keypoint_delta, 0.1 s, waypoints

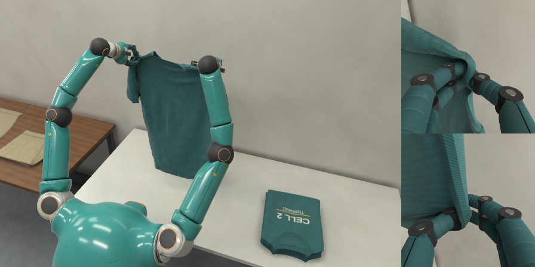R 73 564 1193, 16 47 87, 19 -88 44, 0, tips 0 -8 146, 12 4 148, -12 4 147. L -269 565 1314, 41 48 78, 12 -87 48, 0, tips 0 4 147, 12 -7 147, -12 -6 148. Base. Camera 1319, 1 60 80, 100 -2 0

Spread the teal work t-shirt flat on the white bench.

R489512465499497501498497501t500518491i500484492m500488495 L487511465500498502500498503t500482491i500514494m500516493 B500500500
